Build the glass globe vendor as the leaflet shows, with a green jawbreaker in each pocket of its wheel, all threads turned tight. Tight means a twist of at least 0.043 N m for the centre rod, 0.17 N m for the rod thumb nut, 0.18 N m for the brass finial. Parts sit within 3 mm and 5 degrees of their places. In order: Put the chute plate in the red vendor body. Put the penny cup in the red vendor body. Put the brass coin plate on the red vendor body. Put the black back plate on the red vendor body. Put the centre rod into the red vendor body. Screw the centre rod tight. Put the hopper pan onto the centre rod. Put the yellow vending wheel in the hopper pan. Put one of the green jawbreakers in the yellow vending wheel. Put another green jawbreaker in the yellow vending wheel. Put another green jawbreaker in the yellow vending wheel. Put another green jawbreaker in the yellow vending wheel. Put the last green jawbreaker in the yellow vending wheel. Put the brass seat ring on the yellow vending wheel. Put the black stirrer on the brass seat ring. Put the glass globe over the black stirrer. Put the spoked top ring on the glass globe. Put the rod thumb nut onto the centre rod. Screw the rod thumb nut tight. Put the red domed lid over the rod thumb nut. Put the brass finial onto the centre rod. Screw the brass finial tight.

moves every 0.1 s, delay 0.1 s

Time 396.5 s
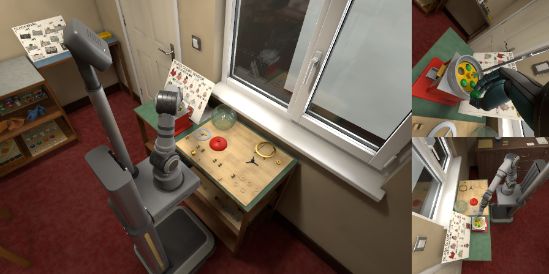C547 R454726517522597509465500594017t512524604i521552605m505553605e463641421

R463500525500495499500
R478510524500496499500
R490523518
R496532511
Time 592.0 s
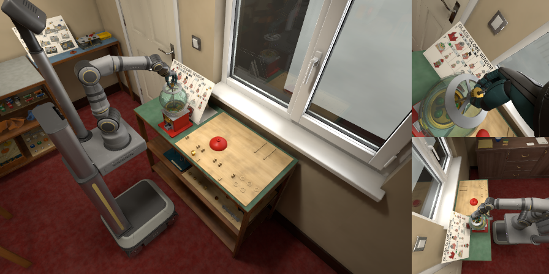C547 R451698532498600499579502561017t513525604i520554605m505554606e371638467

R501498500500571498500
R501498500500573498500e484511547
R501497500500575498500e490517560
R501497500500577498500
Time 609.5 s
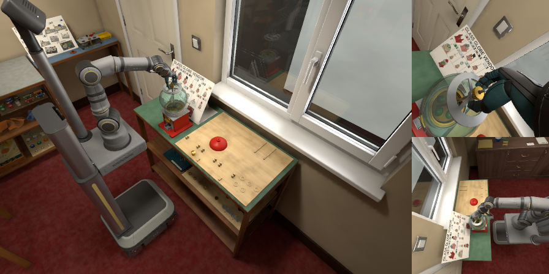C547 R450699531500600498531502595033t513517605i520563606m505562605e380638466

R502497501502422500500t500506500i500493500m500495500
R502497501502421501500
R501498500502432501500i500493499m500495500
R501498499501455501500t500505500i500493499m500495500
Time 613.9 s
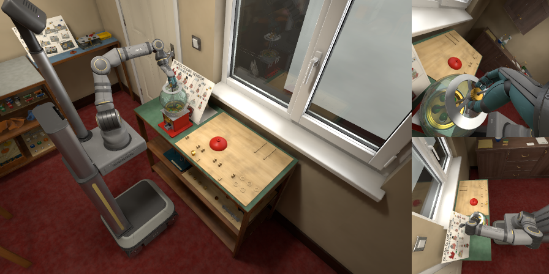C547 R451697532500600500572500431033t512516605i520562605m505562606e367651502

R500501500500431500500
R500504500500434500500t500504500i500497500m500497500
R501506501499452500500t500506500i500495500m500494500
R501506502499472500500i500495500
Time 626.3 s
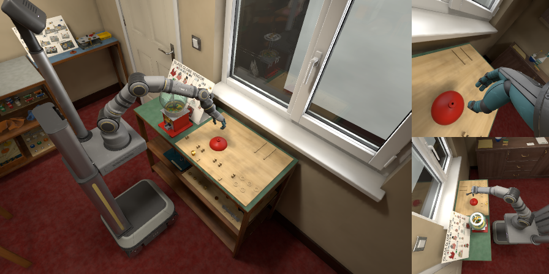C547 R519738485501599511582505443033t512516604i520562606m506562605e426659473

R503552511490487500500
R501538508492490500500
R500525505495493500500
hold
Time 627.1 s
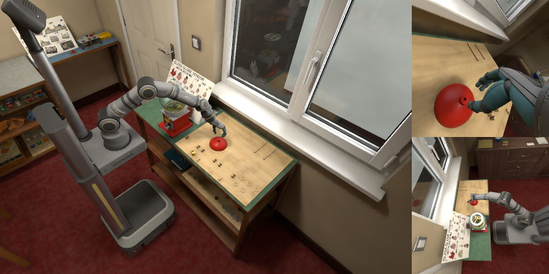C547 R519754488500600500589500455033t512516604i520562606m506562605e430666479

hold
Rt500499500i500501500m500501500
R500502500
R500505500
R500507500
R500508500
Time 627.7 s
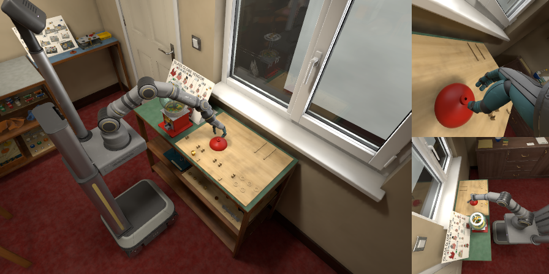C547 R519756488500600500589500455035t512516604i520563606m506563605e431667479

R500506500
hold
hold
hold
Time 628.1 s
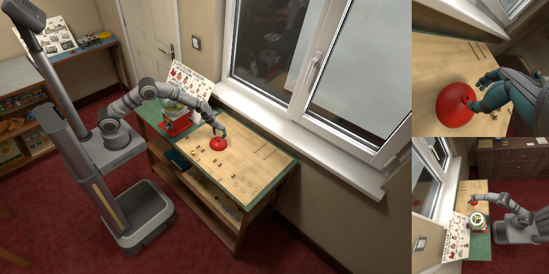C547 R519757488500600500589500455035t512516604i520563606m506563605e431668479

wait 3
R500503500499500500500
R500508500
R499515500
R499520501
R499521501
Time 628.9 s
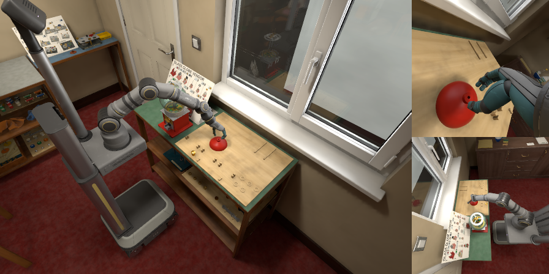C547 R519760488500600499589500455035t512516604i520563606m506563605e432670481

R500519500
R500513500
hold
R500503500
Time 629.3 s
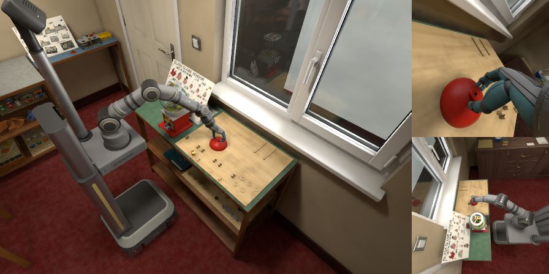C547 R519766488500600499589500455035t512516604i520563606m506563605e433672482

hold
hold
Rt500503500i500497500m500497500
Rt500505500i500494500m500495500
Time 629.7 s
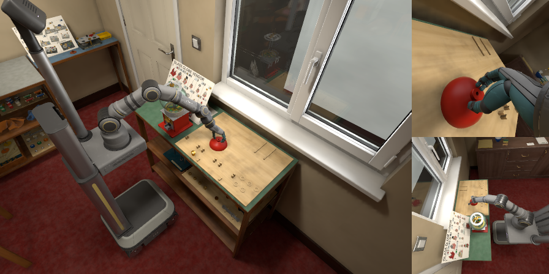C547 R519766488500600499589500455034t512516604i520563606m506563605e433673482

Rt500505500m500495500
Rt500505500i500494500m500495500
Rt500504500i500494500m500495500
Rt500504500i500494500m500495500
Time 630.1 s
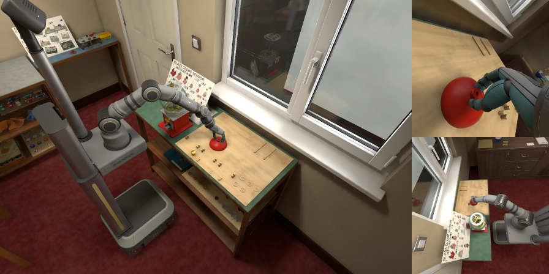C547 R519766488500600499589500455021t513522605i520555606m506556605e433673482

Rt500504500i500499500m500495500
Rt501504499i500497499m499498499
Rt501511497i499494498m499496498
Rt502518494i499490497m499492496
Rt502518494i498490497
R500497500t502519494i498489497m500491497
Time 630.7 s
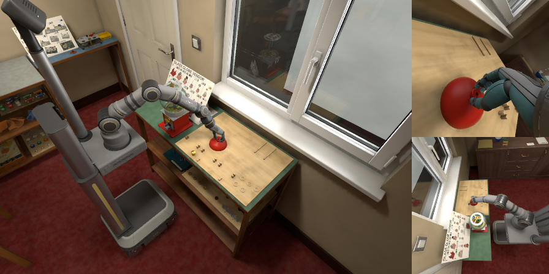C547 R519766488500600499589500455017t513524604i520553606m505554605e433673482

R500494500t502518494
R500487500
R500482500i498489496
R500481500
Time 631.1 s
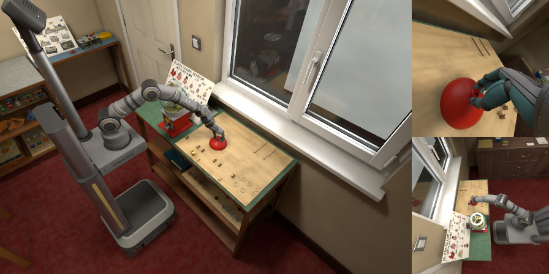C547 R519764488500600499589500455016t513524604i520553606m505554605e432671482

R500483500
hold
R500493500
hold
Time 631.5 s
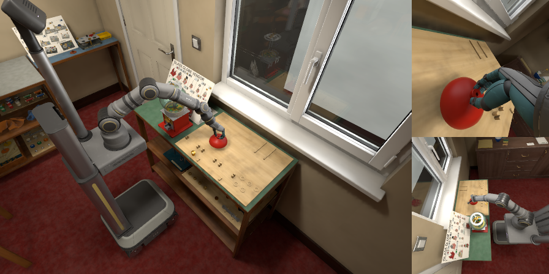C547 R519759488500600499589500455016t513524604i520553606m505553605e431669481

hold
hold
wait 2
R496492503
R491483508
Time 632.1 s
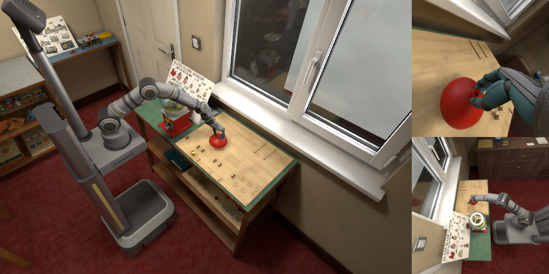C547 R519759488500600499589500455016t513524604i520553606m505553605e431668481

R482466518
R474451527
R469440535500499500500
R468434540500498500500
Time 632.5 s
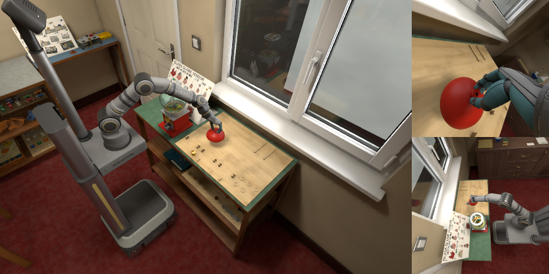C547 R512746495500600499589499455016t513524604i520552605m505554605e424659482

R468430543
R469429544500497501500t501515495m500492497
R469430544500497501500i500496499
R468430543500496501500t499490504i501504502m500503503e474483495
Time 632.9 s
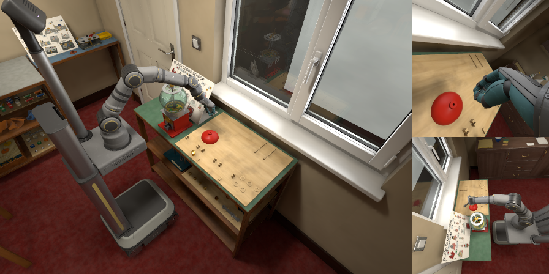C547 R503724509501600500591499458000t513538600i519545603m505545602e413650482

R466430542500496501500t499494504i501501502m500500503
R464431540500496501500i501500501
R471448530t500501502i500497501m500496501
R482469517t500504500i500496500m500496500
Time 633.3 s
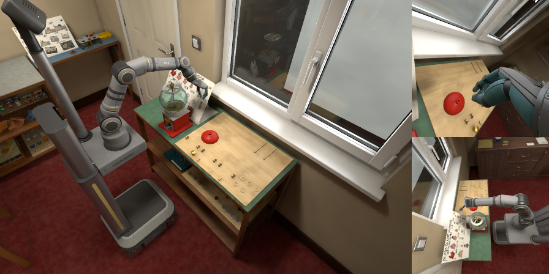C547 R492703521501600500592499461001t512532604i520546605m505545605e405646481

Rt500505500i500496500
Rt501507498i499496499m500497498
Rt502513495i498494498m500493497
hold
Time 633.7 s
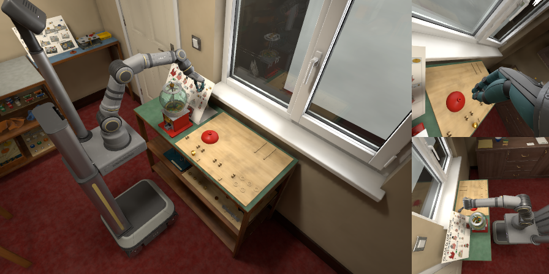C547 R490700523500600500592500462000t513537604i520543605m505542605e404646481

R501502499500499500500t501507497i499496498m500496498
R503508497500495500500t500499500i500503500m500503500
R506517494500489500500t500486501i501511501m501514501
R510531489500480500500t500479501i501520501m500520501
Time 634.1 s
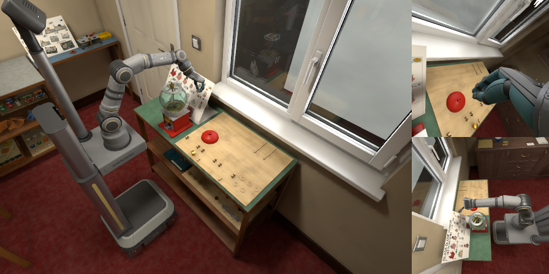C547 R491702522500600500594500466000t513534604i520546606m506546605e404645480

R513542485500473500500i500516500m499518500
R514549482500467500500i500511499
R515551481500464500500
R515552480501462500500
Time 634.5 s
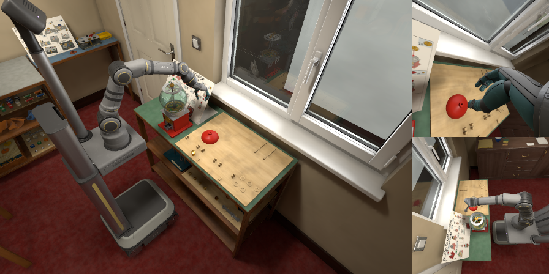C547 R495716518500600499600500498034t513516605i520563605m505563605e406645476

R515552480501462500500
R516553479501462500500
R516553479501462500500
R517553478501462500500
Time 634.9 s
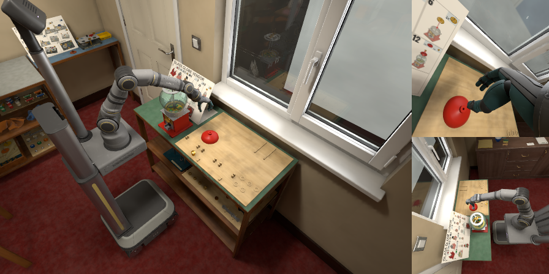C547 R500736511499600499590502544036t513516605i520564605m505564605e416649467

R517552478501462499500
R517550479502464499500
R516547480502468499500
R512538484502477499500
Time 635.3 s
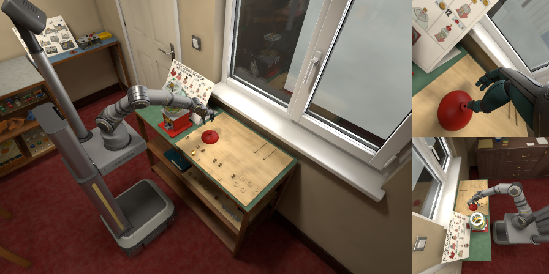C547 R505752504499600499567501574036t513516605i520564605m505564605e430665449

R507528489502486500500
R503517495501493500500
hold
hold
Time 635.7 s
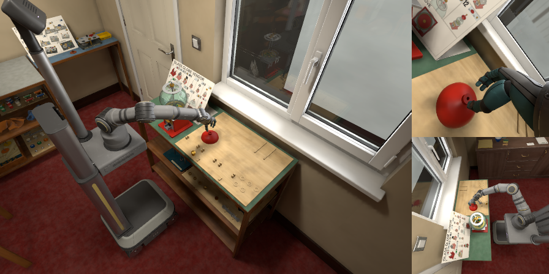C547 R506757502500600500560500580036t513516605i520564605m505564605e434674444

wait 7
R500499501
hold
hold
hold
R500503500
R500508500
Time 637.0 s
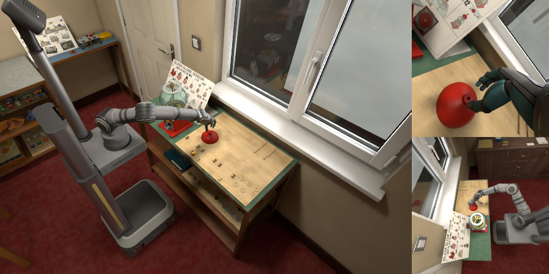C547 R506757502500600500560500580036t513516605i520564605m505564605e434674444

R501515500
R501520500500499499500
R501520501
R501518501
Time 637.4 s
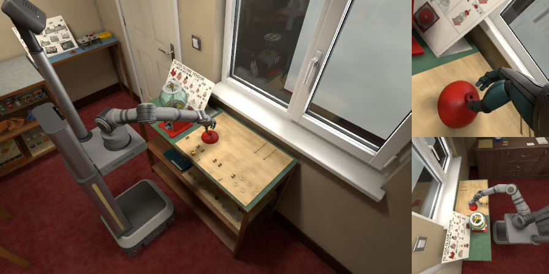C547 R506762502500600500560500580036t513516605i520564605m505564605e435677444

R501512501500500500500
hold
R500503500
hold
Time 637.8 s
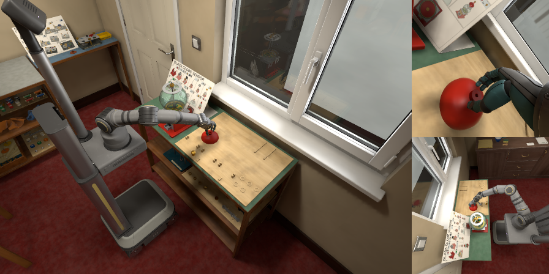C547 R507766502500600500559500580036t513516605i520564605m505564605e436679444

Rt500505500i500497500m500497500
Rt500507500i500495500m500495500
Rt499507500m500495500
Rt499506500i500495500m500495500
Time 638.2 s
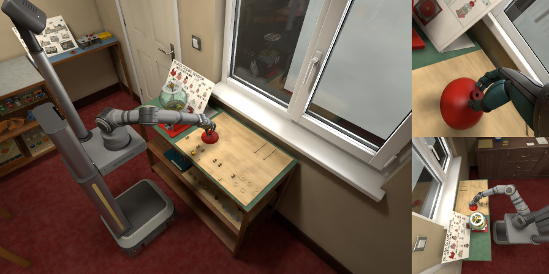C547 R507766502500600500560500580028t513520605i520560605m505560605e436679444

Rt500500499i500495500m500495500
Ri500495500m500495500
Ri500495500m500495500
Ri500495500m500500499
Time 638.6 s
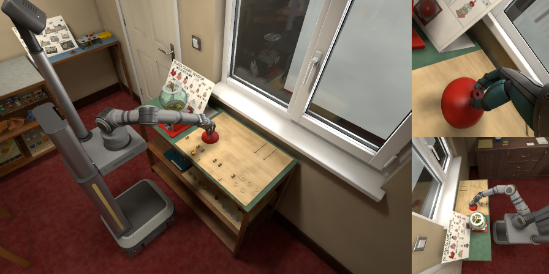C547 R507766502500600500560500580021t513521604i520555605m505555606e436679444

Ri500495500
Rt500503500i499499500m500498499
Rt501509499i499497499m500494499
Rt501509498
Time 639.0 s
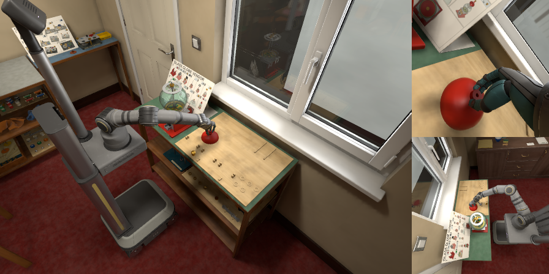C547 R507766502500600500560500580020t513521604i520552606m505554605e436679444

Rt501509498i499496498
R500498500t501510497i499495498m500495498
R500494500t501512497i499494498m500494498
R500487500e497496496
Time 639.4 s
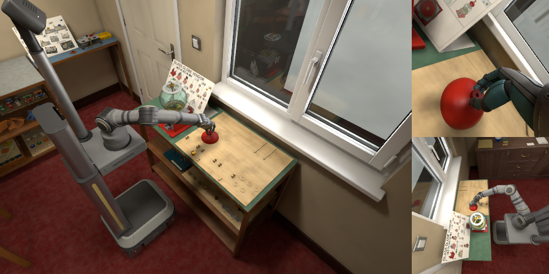C547 R507766502500600500560500580018t513522604i520552605m505553605e436679444

R500482500t501513497i499493498m500492497e495493495
R500481500e495492497
R500483500t501515496i498492498m500492497
Rt501517495m500491496
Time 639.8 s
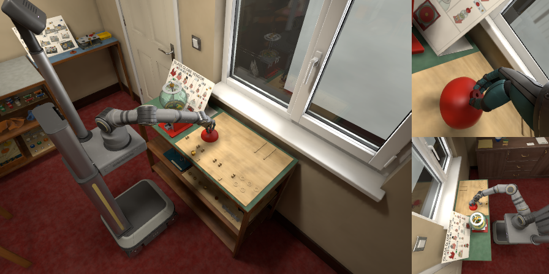C547 R506761502500600500560500580017t513522604i520551605m505553605e435677443

Rt501518494i498491497m499490496
hold
hold
hold
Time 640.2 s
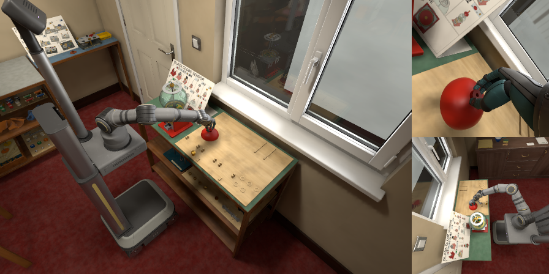C547 R507759502500600500560500580016t513523604i520551605m504553605e434676443

R500499501e500497504
Re500492510
Re499487516
Re498485520
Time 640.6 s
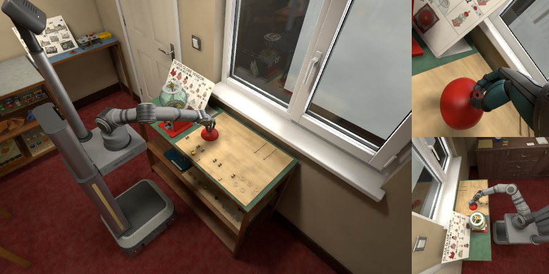C547 R506759502500600500559500580016t513523604i520551605m504553605e434674445

Re498486521
Re498487522
R501498499e498488522
Re497489523
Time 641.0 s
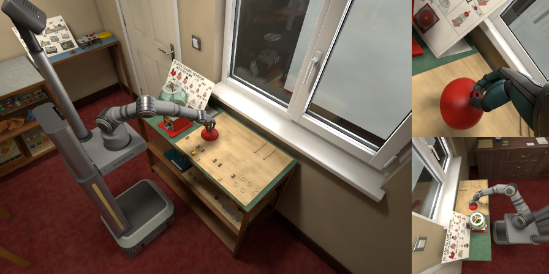C547 R506759502500600500559500580016t513523604i520551605m504553605e434670452

Re497489524
Re497492521
hold
hold
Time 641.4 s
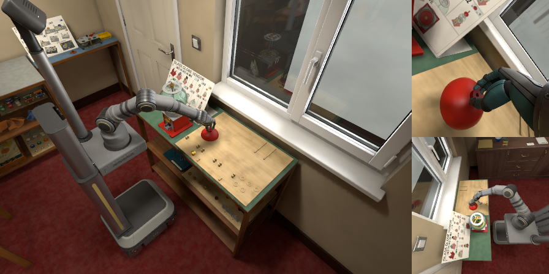C547 R507759502500600500559500580016t513523604i520551605m504553605e433667458

hold
hold
hold
R498493503
R495486506
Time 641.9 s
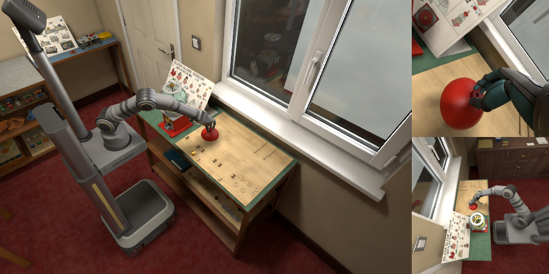C547 R506758503500600500560500580016t513523604i520551605m504553605e433667459

R490473511t500517495
R486461516
R483451520
R482445522500499500500
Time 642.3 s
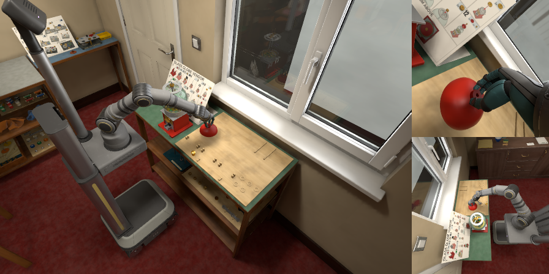C547 R502746508500600500559500580016t512523604i520551605m504553605e427660462

R483442522
R484441523
R485441523500498500500
R486441523500498500500
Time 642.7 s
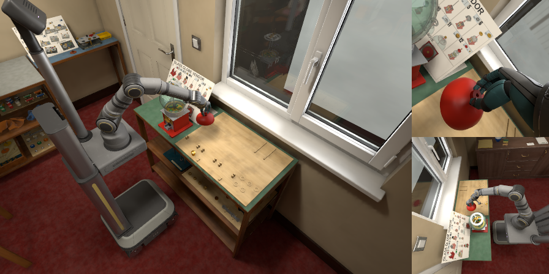C547 R498730514500600500558500581016t512523604i520551605m504553605e418651466

R487441523500497500500
R486441525500496501500
R485442526500496501500
R483443526500496500500
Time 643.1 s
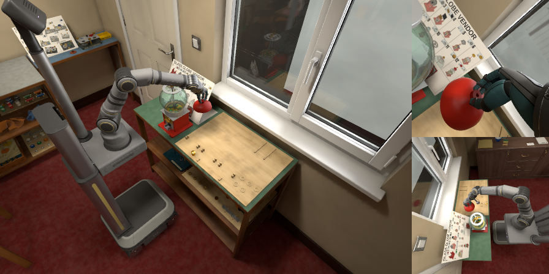C547 R493712522500600500555500583016t512523604i520551605m504553605e411647469

R480444525500496500500
R477445525500496500500
R473446523500496501500
R470447520500496500500
